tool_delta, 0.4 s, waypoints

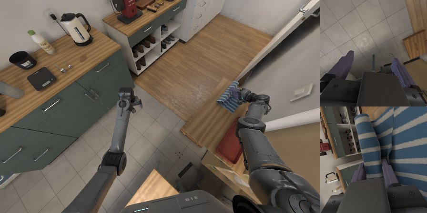R 580 749 447, -36 62 70, 48 77 -43, 41. L -194 746 313, 0 100 0, 98 0 18, 94. Base. Camera 787, 0 92 39, 100 0 0

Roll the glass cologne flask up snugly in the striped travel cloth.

R499497503505500501515 L500500500 B500500500
